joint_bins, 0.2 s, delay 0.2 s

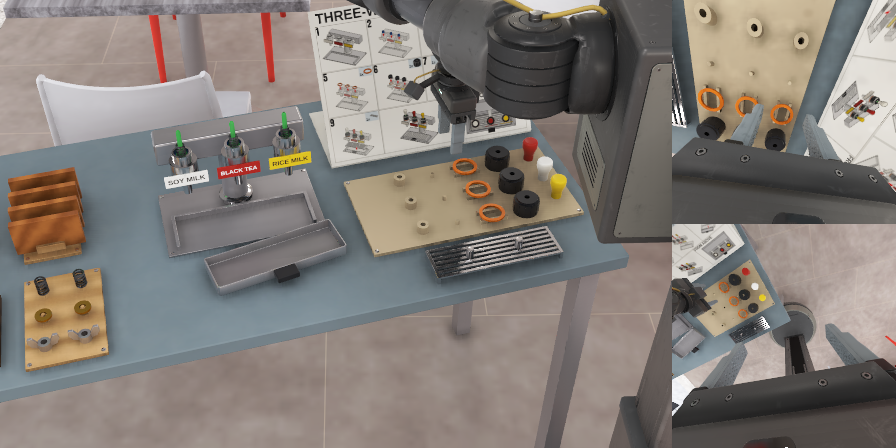R joints 145 -7 -133 103 -30 43 -158, 457 -7 447, 0 0 -100, 0 -100 0, 110. L joints 84 31 -117 84 -59 -3 69, 542 286 92, 0 0 -100, 97 26 0, 56. Torso joints 870. Base. Camera -840 465 1131, 74 2 -67, 0 -100 -3

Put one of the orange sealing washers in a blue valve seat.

128 128 128 128 128 128 128 255 121 121 127 115 132 129 124 130 128 128 128 128
